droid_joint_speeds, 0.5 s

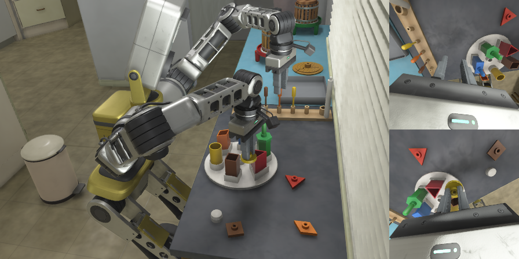R joints 135 27 -111 102 -51 86 -97, 382 -86 144, 0 -1 -100, -30 -95 0, 16. L joints 141 38 -116 92 128 -97 29, 419 193 202, 1 -1 -100, -30 -95 0, 32. Torso joints 221. Base. Camera 586 -871 765, -34 76 -55, 93 35 -10

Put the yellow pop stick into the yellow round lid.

[0.20, -0.17, 0.19, 0.34, 0.24, -0.16, 0.47, 0.92, -0.04, 0.41, -0.17, -0.13, -0.29, -0.10, -0.51, 0.71, -0.001, 0.000, 0.000, 0.000]
